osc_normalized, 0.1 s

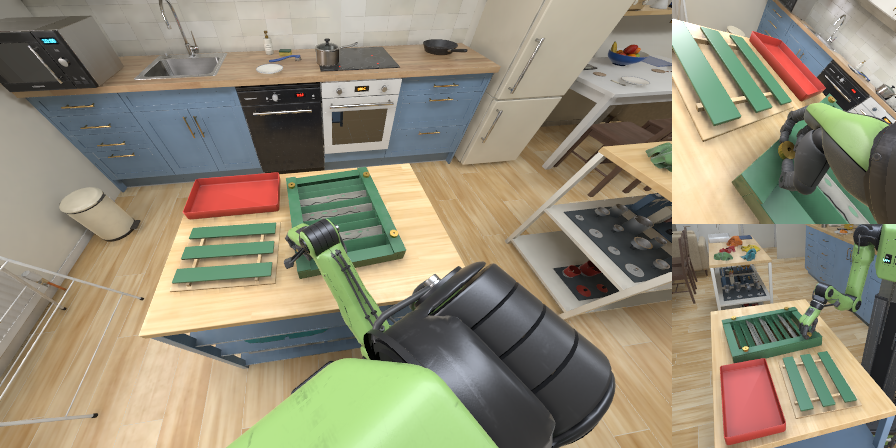R 464 -161 52, 0 0 -100, 100 -2 0, 9, tips 9 30 106, 26 63 108, 6 44 71, -10 41 63. Base. Head -35 52. Camera 111 -43 650, 51 -35 -79, -57 -82 0

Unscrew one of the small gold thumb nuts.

[0.000, 0.000, 0.000, 0.000, 0.000, 0.000, 0.72, 0.009, -0.007, 0.000, -0.011, 0.006, 0.000, 0.000, 0.000, 0.000, 0.000, 0.000, 0.000, 0.000, 0.000, 0.000, 0.000, 0.000]
